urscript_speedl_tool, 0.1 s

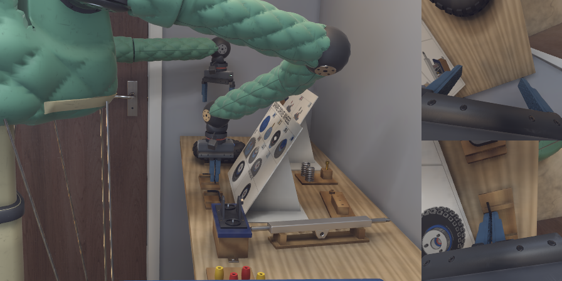R 31 567 1738, 0 100 0, -100 0 -10, 3. L 41 410 2248, 0 100 0, -85 0 52, 110. Base. Camera 591, 1 25 97, 100 -3 0

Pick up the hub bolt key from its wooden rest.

speedl(in_tool([-0.001, -0.002, -0.052, 0.00, 0.00, 0.00]), a=5) # right
rq_move(255) # right
speedl(in_tool([0.047, -0.009, -0.030, 0.07, 0.06, 0.09]), a=5) # left
rq_move(0) # left
set_base([0.000, 0.000, 0.00])
